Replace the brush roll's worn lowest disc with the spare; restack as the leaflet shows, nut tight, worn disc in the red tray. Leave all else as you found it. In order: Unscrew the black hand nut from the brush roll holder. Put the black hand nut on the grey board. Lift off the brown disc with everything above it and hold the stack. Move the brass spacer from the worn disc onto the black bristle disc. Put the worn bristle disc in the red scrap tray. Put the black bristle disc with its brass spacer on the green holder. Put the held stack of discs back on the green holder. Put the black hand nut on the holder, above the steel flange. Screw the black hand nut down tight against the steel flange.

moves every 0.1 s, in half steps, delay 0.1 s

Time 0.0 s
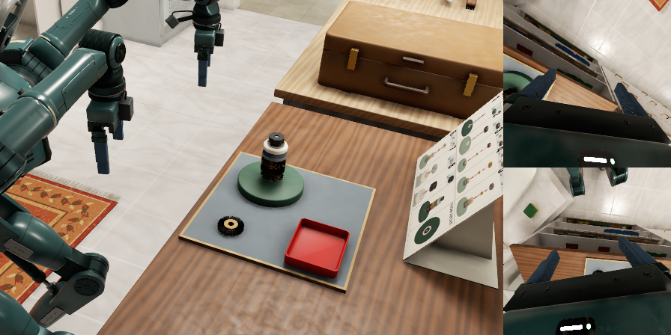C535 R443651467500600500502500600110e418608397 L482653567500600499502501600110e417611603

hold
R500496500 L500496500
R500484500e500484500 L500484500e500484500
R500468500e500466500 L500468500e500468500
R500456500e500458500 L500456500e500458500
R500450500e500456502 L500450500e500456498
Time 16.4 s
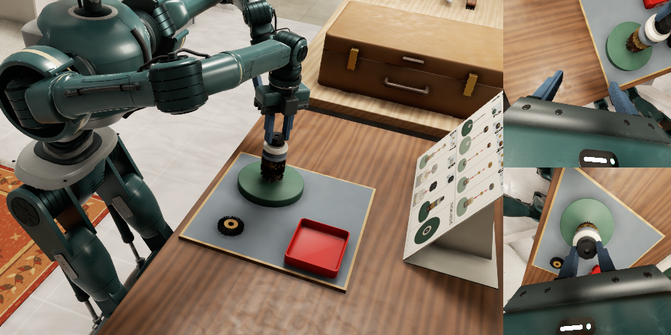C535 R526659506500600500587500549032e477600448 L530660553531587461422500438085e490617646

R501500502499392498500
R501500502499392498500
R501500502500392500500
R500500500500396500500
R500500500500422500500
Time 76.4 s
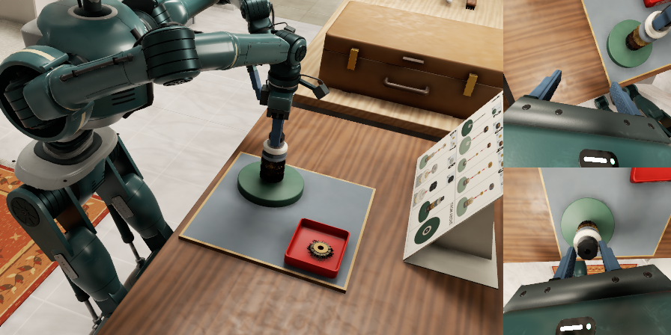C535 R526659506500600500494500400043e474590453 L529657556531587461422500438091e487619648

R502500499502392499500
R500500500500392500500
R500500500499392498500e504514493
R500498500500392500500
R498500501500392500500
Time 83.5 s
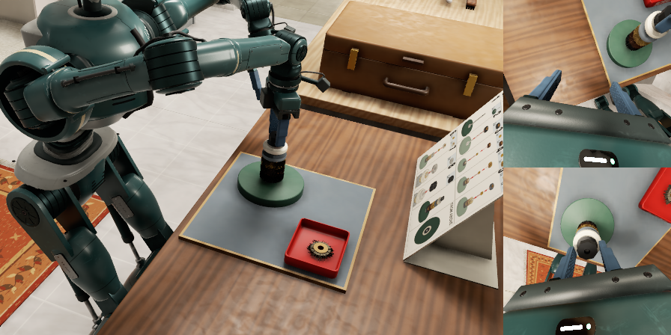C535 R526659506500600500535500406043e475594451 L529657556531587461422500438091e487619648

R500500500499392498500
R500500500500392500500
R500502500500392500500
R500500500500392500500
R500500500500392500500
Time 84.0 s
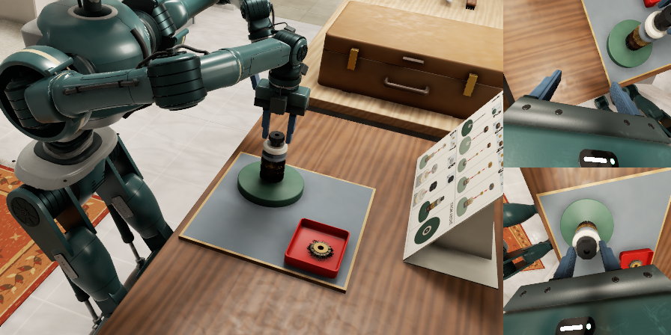C535 R527659506500600500596500472043e477599448 L529657556531587461422500438091e487619648

R500500500500392500500e503512497
R500500500500392500500
R500500500500392500500
R500500500499392498500
R500500500499392498500
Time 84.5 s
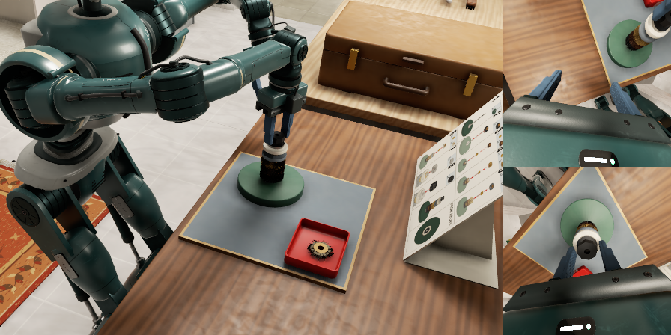C535 R526659506500600500573500569043e478604447 L529657556531587461422500438091e487619648

R500500500500392500500
R500500500500398500500
R500500500500424500500
R500500500500456500500e501498502
R501500502500480500500
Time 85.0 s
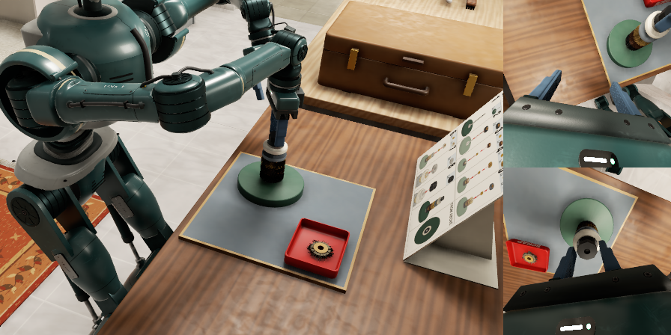C535 R526659506500600501478499598043e479608446 L529657556531587461422500438091e487619648

hold
hold
R499500498500500500460
R500500500500500500460
R500500500500500500460
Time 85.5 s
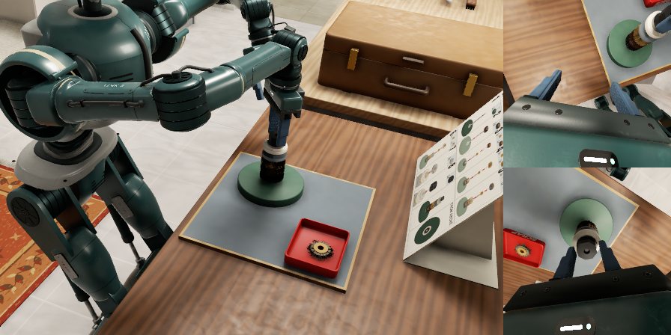C535 R526659506500600501469499595043e479607447 L529657556531587461422500438091e487619648

R500500500500500500467
R500500500500508500500
R500500500500546500500
R500500500500588500500
R500502500500604500500
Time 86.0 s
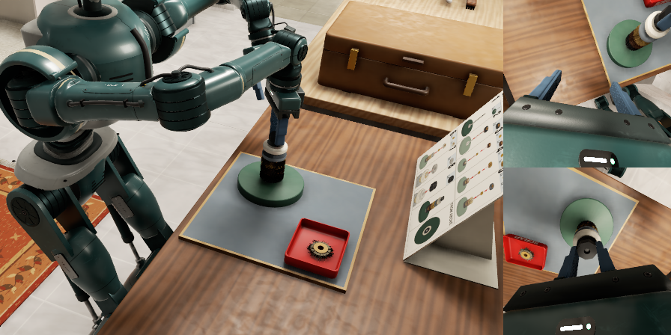C535 R526659506500600501484499599032e479607447 L529657556531587461422500438091e487619648

R500502500500608500500
R500502500501608502500
R500502500501608502500e495480505
R500502500501608502500
R500502500501608502500
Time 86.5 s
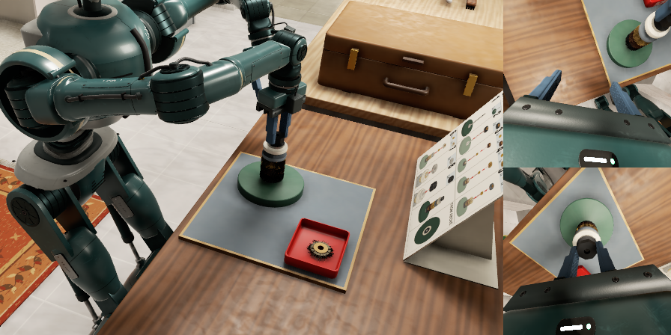C535 R526659506500600500576499565032e478603447 L529657556531587461422500438091e487619648

R500502500501608502500
R500502500501608502500
R501502502502608501500
R501502502502608501500
R501502502502608501500e494478508
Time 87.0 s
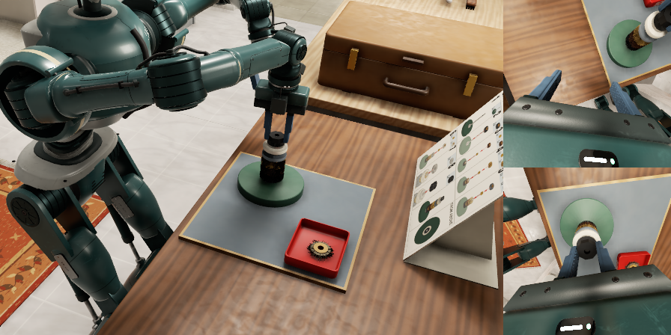C535 R526659506501600500598499478032e477599449 L529657556531587461422500438091e487619648

R501502502502608501500
R500502500502608501500
R500502500502608501500
R501502502502610501500
R501502502502610501500
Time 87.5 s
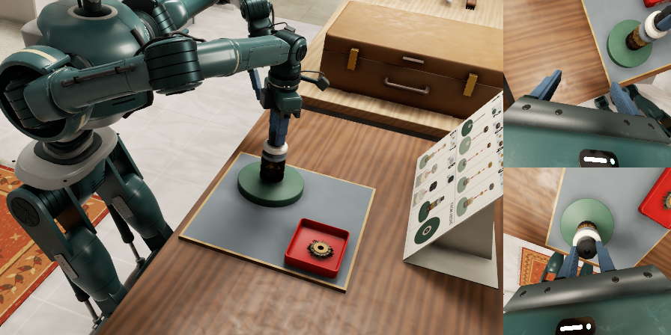C535 R526659506500600500531499405032e475593451 L529657556531587461422500438091e487619648

R502502501502608501500e491476513
R502502499502608499500
R502502499502608499500
R502502499502608499500
R501502502502608499500
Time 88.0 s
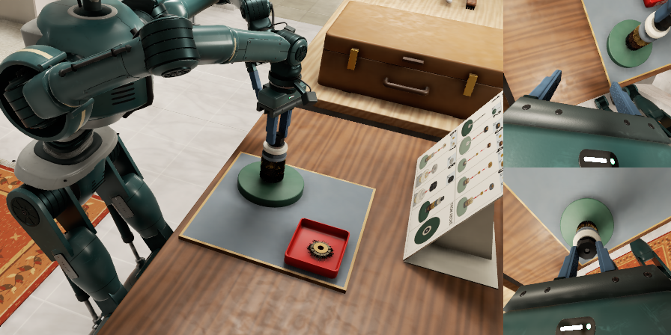C535 R526659506500600500426500433032e473586455 L529657556531587461422500438091e487619648

R500502500502608499500
R502502499502608499500
R502502499502602499500
R502502499502576499500
R500502500502544499511
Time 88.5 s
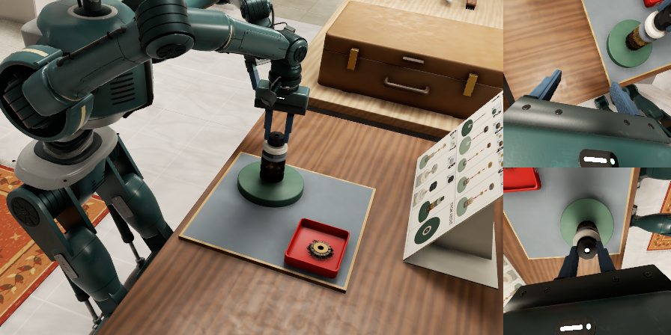C535 R526659506500600500404500528032e470580461 L529657556531587461422500438091e487619648

R500502500502520499500
hold
hold
R501498502500500500500
hold
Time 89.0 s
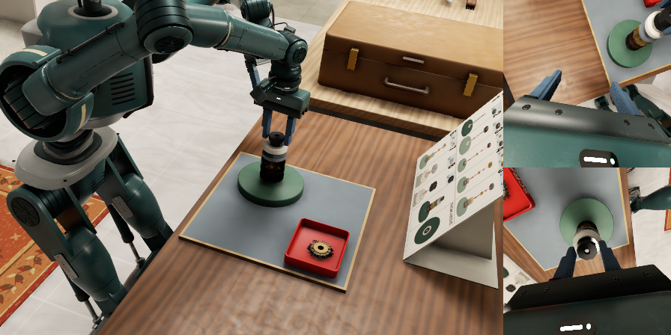C535 R526660506500600501412500547043e470579462 L529657556531587461422500438091e487619648

hold
hold
R499500498500454500500
R499500498499408498500
R502500499499392498500e509520479
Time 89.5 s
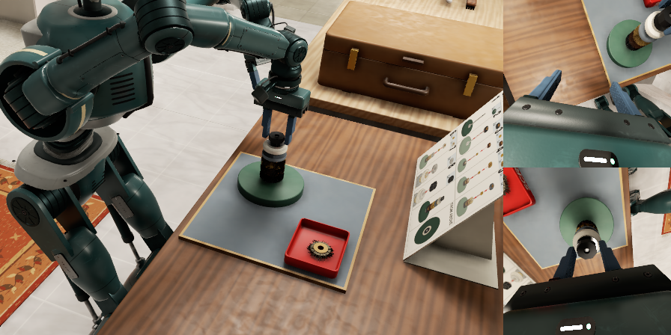C535 R526659506500600500406500535043e470580461 L529657556531587461422500438091e487619648

R500500500500392500500
R500500500500392500500
R500502500499392498500
R500502500499394498500
R500500500500392500500
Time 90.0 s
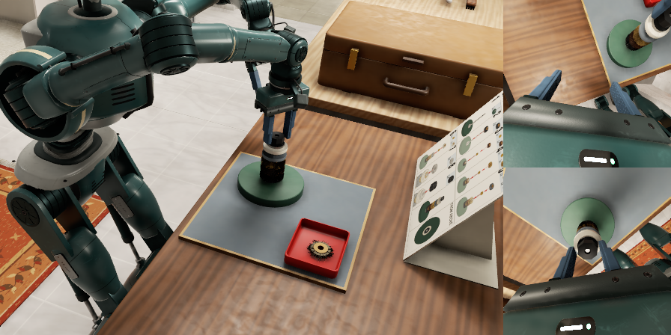C535 R527659506500600501422501437043e473587455 L529657556531587461422500438091e487619648

R500500500500392500500
R500500500499392498500e506516490
R500500500499392498500
R500500500500392500500
R500500500500392500500
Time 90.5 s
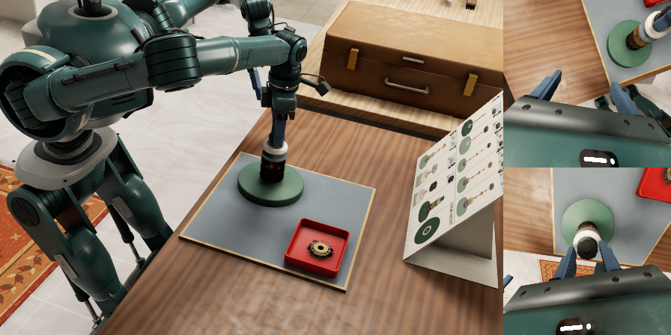C535 R527659506500600500515500401043e475593451 L529657556531587461422500438091e487619648

R500500500500392500500
R500500500500392500500
R500502500500392500500e502514493
R500502500499392498500
R498500501499392498500
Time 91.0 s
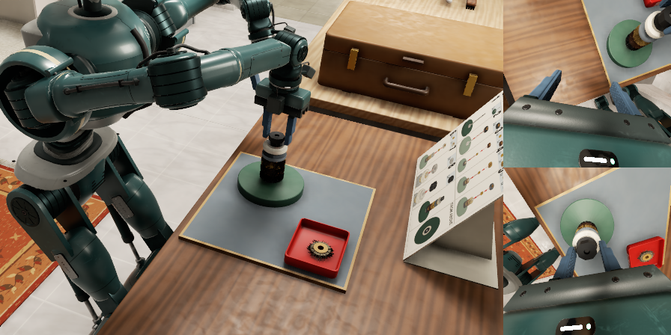C535 R527659506500600500593500462043e477599449 L529657556531587461422500438091e487619648

R500500500500392500500
R500500500500392500500
R500500500500392500500
R500500500500392500500
R500500500500394500500e502508499
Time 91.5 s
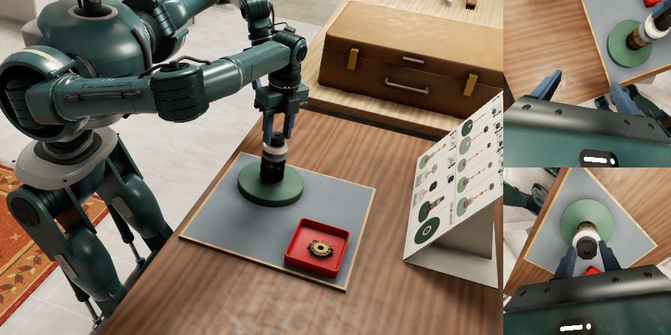C535 R526659506500600500579500561043e478604447 L529657556531587461422500438091e487619648

R500500500500392500500
R500498500500392500500
R500500500500398500500
R500500500499424498500
R500500500500454500500
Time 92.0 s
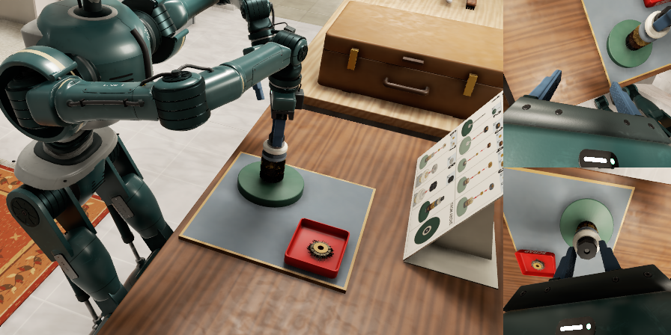C535 R526659506500600501490499600043e479607447 L529657556531587461422500438091e487619648

R500500500500478500500
hold
hold
R500500500500500500460
R500500500500500500460
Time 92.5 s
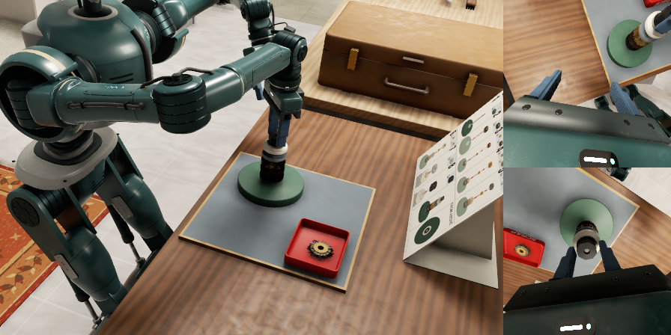C535 R526659506500600501469499595043e479608447 L529657556531587461422500438091e487619648

R500500500500500500460
hold
R500500500500508500500
R500500500500546500500
R500500500500588500500
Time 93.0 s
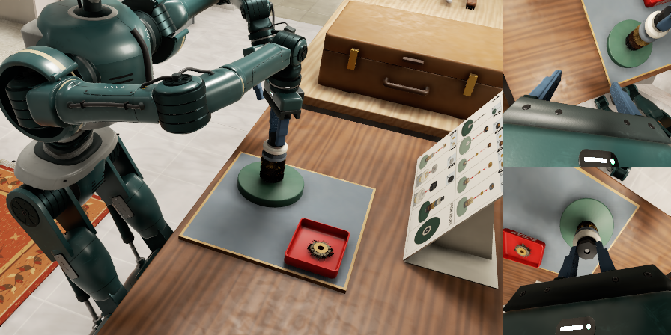C535 R526659506500600501469499595033e479608447 L529657556531587461422500438091e487619648

R500500500500606500500e497482503
R500500500500608500500
R500500500501608502500
R500500500501608502500
R500500500500608500500
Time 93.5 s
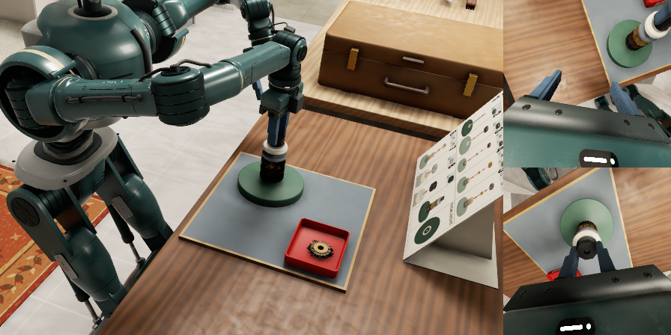C535 R526659506500600500560500580032e478604447 L529657556531587461422500438091e487619648

R500500500501610502500
R500500500501610502500e495480505
R500500500501608502500
R500500500501608502500
R500500500502608501500
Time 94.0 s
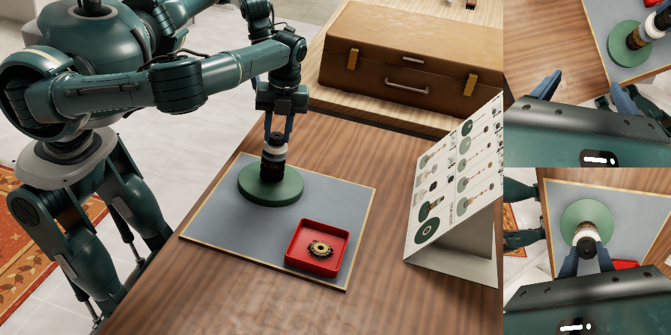C535 R526659506500600500599500488032e477600448 L529657556531587461422500438091e487619648

R500500500502608501500
R500500500502608501500e494478508
R500500500502608501500
R500500500502608501500
R500500500502608501500
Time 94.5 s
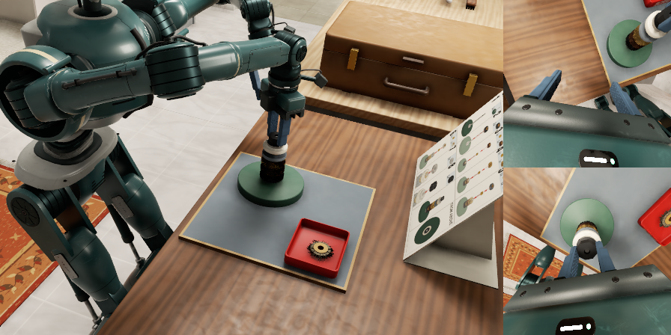C535 R526659506500600500540500408032e476594450 L529657556531587461422500438091e487619648

R500500500502608501500
R500500500502608501500
R501502502502608501500e492476515
R501502502502608499500
R501502502502608499500
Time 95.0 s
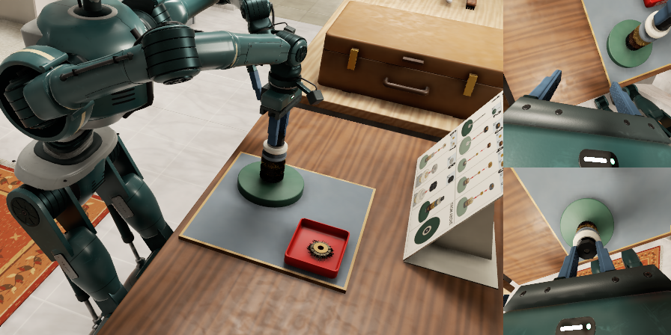C535 R526659506500600500442500419032e474588454 L529657556531587461422500438091e487619648

R500502500502608499500
R501500502502608499500
R502500501502608499500
R502500501502602499500
R502500501502576499500
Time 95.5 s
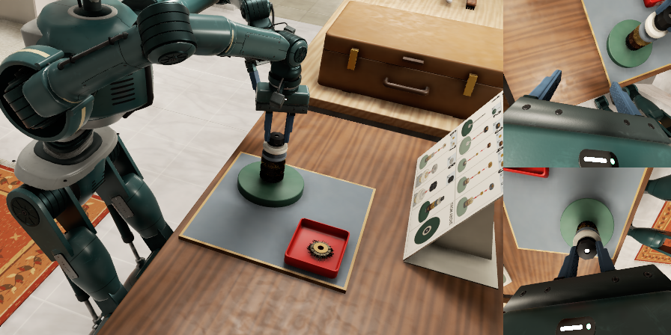C535 R526660506500600500400500509032e471582459 L529657556531587461422500438091e487619648

R502500501502546499511
R502500501502522499500
hold
hold
hold
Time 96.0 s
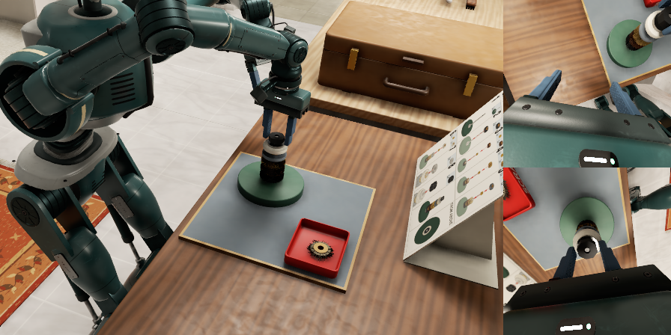C535 R527660506500600500412500548043e470580462 L529657556531587461422500438091e487619648

hold
R498500501500454500500
R498500499500408500500
R499502498499392498500
R502502499499392498500e508520483
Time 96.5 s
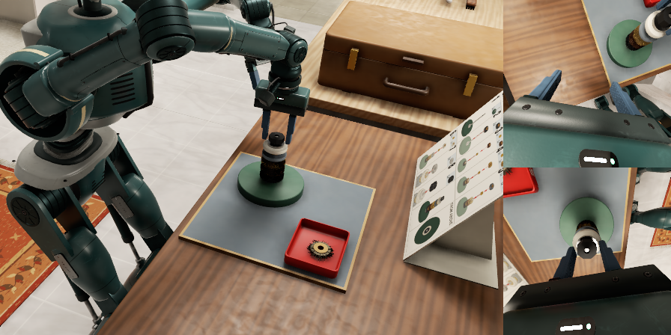C535 R526660506500600501401500515043e471582459 L529657556531587461422500438091e487619648

R501500502500392500500
R500498500500392500500
R499500498499392498500
R500502500499392498500
R500500500500392500500
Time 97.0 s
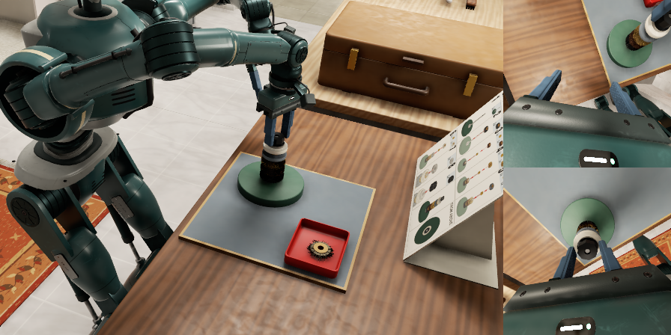C535 R527660506500600501437500423043e474589454 L529657556531587461422500438091e487619648

R500500500500392500500
R500500500499392498500
R500500500499392498500e506516492
R500500500500392500500
R500500500500392500500
